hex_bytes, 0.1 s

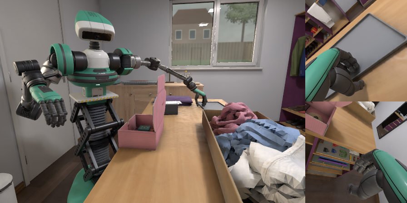R -352 193 570, 1 100 -2, 88 -2 -47, 36, tips 14 21 124, 21 72 125, 4 73 125, -12 73 122, -27 75 109. L 383 313 1297, 0 100 -1, -99 0 12, 29, tips 15 -26 124, 20 -73 125, 4 -67 125, -12 -67 122, -28 -69 109. Base. Camera 1131, 0 21 98, 100 1 0

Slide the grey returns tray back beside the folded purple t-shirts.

8008008008008008009F88008008008008008008008008008008008008008008007FB8047F8800800800B158008008007FF8138067F37F780B800800800800800800800800800
